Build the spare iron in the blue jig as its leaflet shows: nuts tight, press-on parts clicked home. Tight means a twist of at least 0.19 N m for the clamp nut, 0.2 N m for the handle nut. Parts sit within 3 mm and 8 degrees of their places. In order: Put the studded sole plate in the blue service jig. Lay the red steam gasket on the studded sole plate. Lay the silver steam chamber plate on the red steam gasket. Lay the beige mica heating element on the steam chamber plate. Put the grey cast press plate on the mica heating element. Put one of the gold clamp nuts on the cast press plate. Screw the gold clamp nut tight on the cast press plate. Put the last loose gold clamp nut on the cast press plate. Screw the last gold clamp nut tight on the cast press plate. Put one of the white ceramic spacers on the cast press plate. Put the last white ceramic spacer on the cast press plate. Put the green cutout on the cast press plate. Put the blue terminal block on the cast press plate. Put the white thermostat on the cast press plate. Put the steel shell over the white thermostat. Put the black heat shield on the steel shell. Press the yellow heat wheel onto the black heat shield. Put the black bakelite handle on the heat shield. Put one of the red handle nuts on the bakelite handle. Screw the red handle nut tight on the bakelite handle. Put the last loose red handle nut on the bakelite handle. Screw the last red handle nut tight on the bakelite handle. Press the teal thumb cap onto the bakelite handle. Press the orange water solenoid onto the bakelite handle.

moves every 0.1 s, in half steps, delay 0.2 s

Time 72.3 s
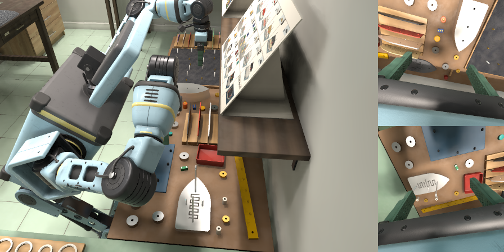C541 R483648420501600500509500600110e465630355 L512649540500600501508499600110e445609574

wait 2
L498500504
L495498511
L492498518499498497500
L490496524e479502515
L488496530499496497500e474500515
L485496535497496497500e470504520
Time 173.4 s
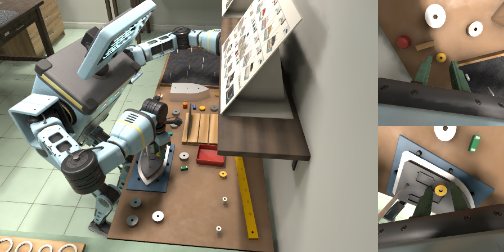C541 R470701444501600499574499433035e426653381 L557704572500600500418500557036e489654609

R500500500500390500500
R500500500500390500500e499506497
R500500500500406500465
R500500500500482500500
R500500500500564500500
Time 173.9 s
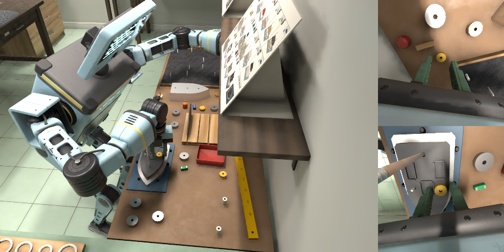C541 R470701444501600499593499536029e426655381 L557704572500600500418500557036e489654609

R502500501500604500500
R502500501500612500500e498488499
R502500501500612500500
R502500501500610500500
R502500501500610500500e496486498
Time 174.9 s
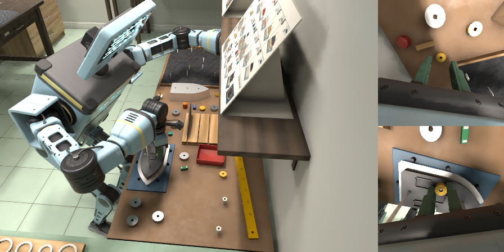C541 R470701444500600499517499402022e426651382 L557704572500600500418500557036e489654609

R502500501500504500500
hold
hold
R502500501500452500514
R502500501500406500512e502504501
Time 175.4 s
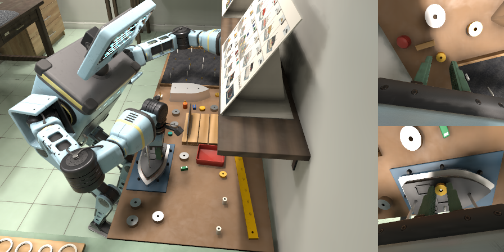C541 R470701444500600499498499400022e426650382 L557704572500600500418500557036e489654609

R500500500500390500500
R500500500500390500500
R500500500500390500500
R500500500500390500500e499506497
R500502500500390500500
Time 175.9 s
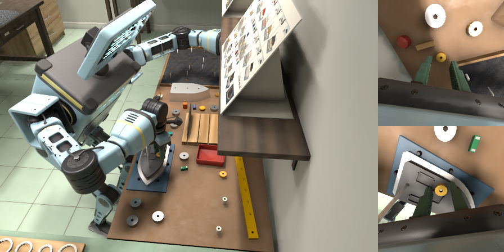C541 R470701444501600499574499433034e426653382 L557704572500600500418500557036e489654609

R500500500500390500500
R500500500500390500500
R500500500500406500465e500502500
R498500499500482500500
R500500500500564500500
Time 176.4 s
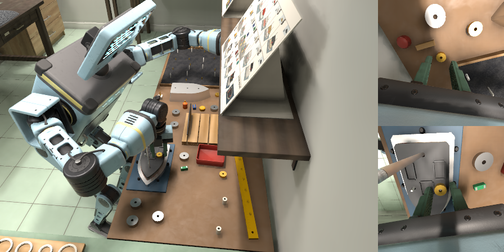C541 R470701444501600499593499536029e426655381 L557704572500600500418500557036e489654609

R502500501500604500500
R502500501500610500500e498488499
R502500501500612500500
R502500501500612500500
R502500501500610500500
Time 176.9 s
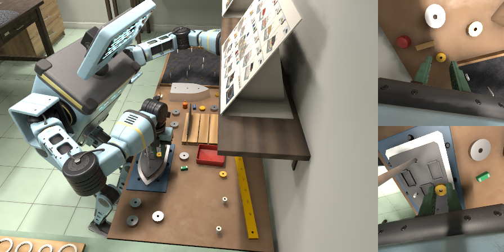C541 R470701444501600499593499464021e426653382 L557704572500600500418500557036e489654609

R502500501500610500500e498490499
R502500501501610498500
R502500501501596498515
R502500501500518500514e498492499
R502500501500436500500
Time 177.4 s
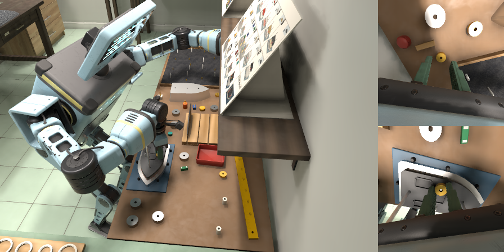C541 R470701444501600499518499402021e426651381 L557704572500600500418500557036e489654609

R500500500500398500500
R498500499500390500500
R500500500500388500500e502508501
R500500500500390500500
R500500500500390500500
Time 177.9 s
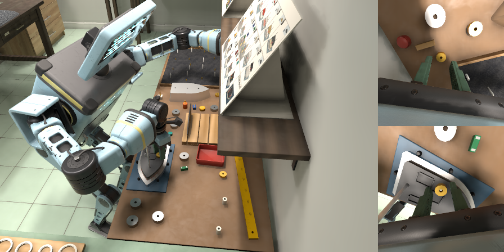C541 R470701444500600499581499441035e426653382 L557704572500600500418500557036e489654609

R500500500500390500500e502508501
R500500500500390500500
R500500500500404500465
R500500500500482500500
R500500500500564500500e498490499
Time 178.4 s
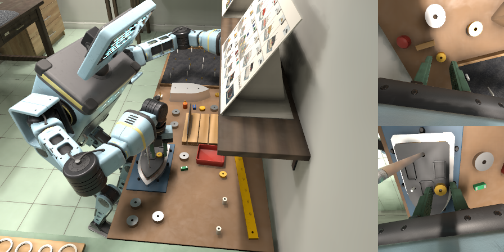C541 R470701444501600499596499529034e426655381 L557704572500600500418500557036e489654609

R502500501500604500500
R500500500500610500500
R500500500500610500500e498492499
R500500500500610500500
R500500500500610500500e496486498
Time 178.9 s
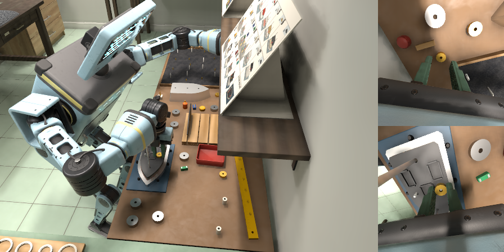C541 R470701444500600499593499464023e426653382 L557704572500600500418500557036e489654609

R500500500500610500500
R500500500500612500500
R500500500500604500500
R500500500500564500500
hold
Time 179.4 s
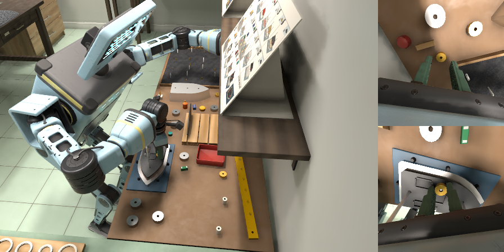C541 R470701444500600499508499400023e426651381 L557704572500600500418500557036e489654609

hold
R500500500500500500500
hold
R500500500500492500514
R500500500500454500512e500500500
R500500500500414500500
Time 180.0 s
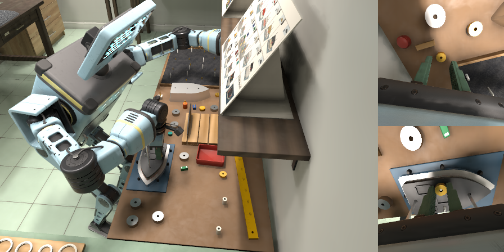C541 R470701444500600499501499400032e426651381 L557704572500600500418500557036e489654609

R502500501500394500500
R502500501500390500500e502504501
R500500500500388500500
R500500500500388500500
R500502500500390500500
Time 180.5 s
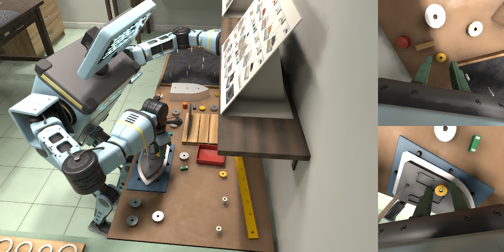C541 R470701444500600499574499433035e426652382 L557704572500600500418500557036e489654609

R500500500500390500500
R500500500500390500500e499506497
R500500500500406500465
R500500500500482500500
R500500500500564500500
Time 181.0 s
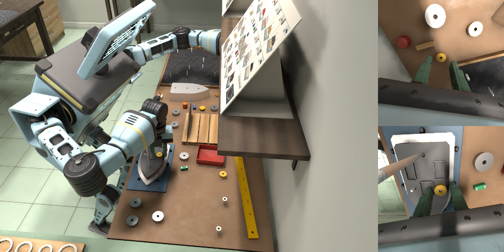C541 R470702444501600499596499529035e426655381 L557704572500600500418500557036e489654609

R502500501500604500500e498488499
R502500501500612500500
R501500498500610500500
R501500498501610498500
R501500498501610498500e494486498
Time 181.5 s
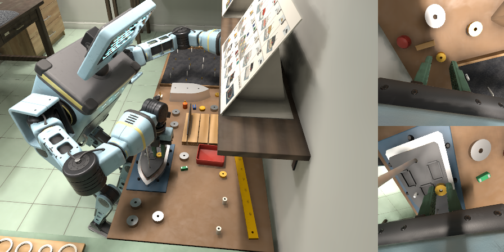C541 R470701444500600499589499455021e426654382 L557704572500600500418500557036e489654609

R500500500500610500500
R500500500500612500500
R500500500500596500514
R500500500500518500500
R500500500500436500500e500498500
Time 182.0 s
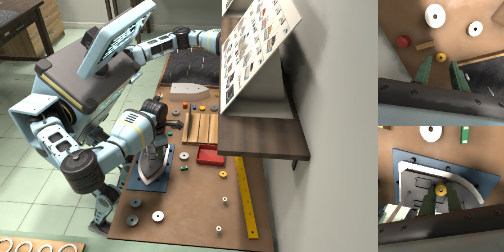C541 R470702444501600500518499402022e426651381 L557704572500600500418500557036e489654609

R500500500500398500500
R500500500500390500500
R500500500500390500500
R500500500500388500500
R500500500500390500500e500502500
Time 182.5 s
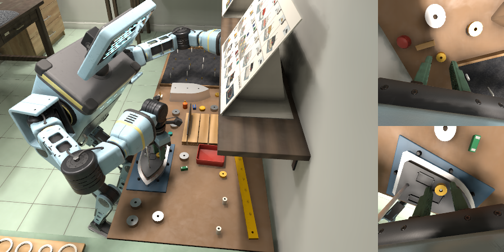C541 R470701444501600500581499441035e426653381 L557704572500600500418500557036e489654609

R502500501500390500500
R500500500500390500500
R500502500500404500465
R500500500500478500500
R500500500500560500500
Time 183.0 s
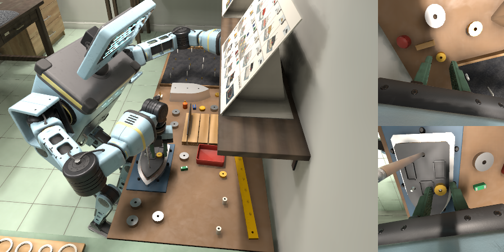C541 R470702444501600499596499529035e426655381 L557704572500600500418500557036e489654609

R502500501500598500500e498486499
R502500501500604500500
R502500501500604500500
R502500501500604500500
R502500501500606500500
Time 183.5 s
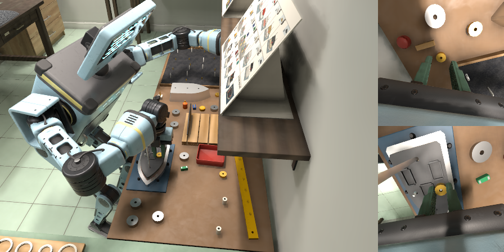C541 R470702444500600499596499471021e426654381 L557704572500600500418500557036e489654609

R503500499498600499500e499484502
R501500498498564499500
hold
hold
R500500500500502500500
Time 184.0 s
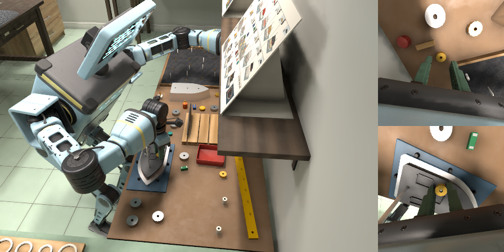C541 R470702444501600499550499413023e426651382 L557704572500600500418500557036e489654609

hold
R500500500500502500514
R500498500500502500508
hold
hold
hold
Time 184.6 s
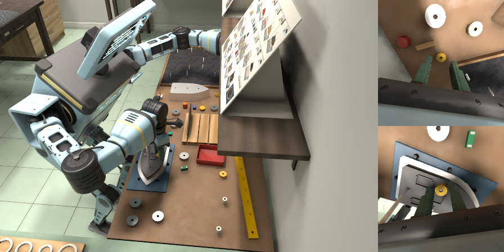C541 R470701444501600499548499412031e426651382 L557704572500600500418500557036e489654609

hold
R500472500 L502518505
R502446496501502498500 L503538508501500498500
R509442489498518495500 L501548507
R517456475493534491500 L501544503
R533472451493546486500 L500528500
R547484429494550484497 L500510500500498500464
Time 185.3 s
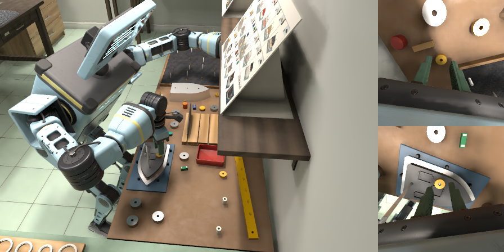C541 R471691443503600498540497408031e424645382 L557712573500600500418500557036e489657609

R554494417494550484507
R556498413493546486500e483496489 L500498500500500500500
R559502412495542487500e485498489
R559502412495542485500
R558506414495540487500
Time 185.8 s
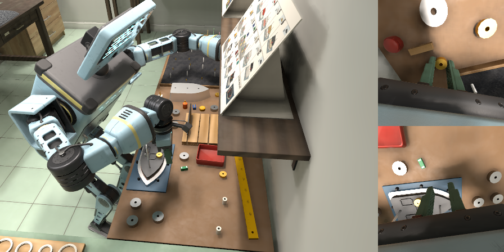C541 R484688422513598488495489401028e419644378 L557714573500600500418500557023e489657609

R559508412495540487500
R560510413494542484500
R560512414494544484500
R561514417492544484500
R563516418492546482500
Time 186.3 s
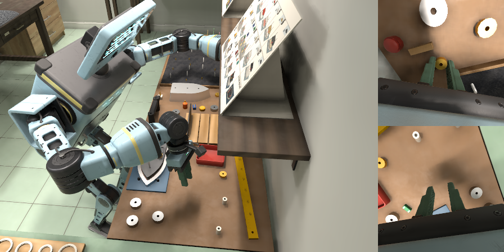C541 R500690398519596477456488411028e421647378 L557714573500600500418500557022e489657609

R564520420491550479500
R563526422490552476500e538512529
R562528429490552476500
R556526439490548476500
R534518465492528484500
